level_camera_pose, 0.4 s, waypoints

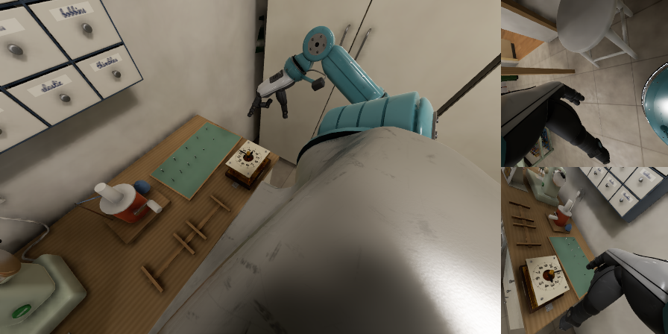R 56 362 451, -2 100 -2, -100 -1 5, 72, tips 15 -12 123, 15 106 124, 6 44 74. L -204 753 -303, 58 77 -27, 81 -51 28, 96, tips 15 12 123, 21 -106 124, 4 -106 125. Base. Camera 1364, 0 83 56, 100 0 0
R514590363498600498400499505072t500500500i500500500m500500500 L449688174558577473581449528096t500500500i500500500m500500500 B500500500

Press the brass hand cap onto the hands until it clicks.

done
